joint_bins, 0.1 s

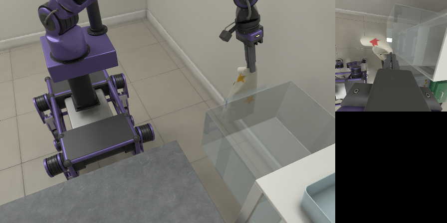R joints -36 48 24 60 -22 60 -30, 493 512 966, 20 19 -96, 98 -4 20, 2. Torso joints 53. Camera 1015 -22 1516, -62 28 -74, 42 91 0

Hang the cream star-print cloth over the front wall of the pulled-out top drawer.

129 133 128 119 127 128 124 15 128
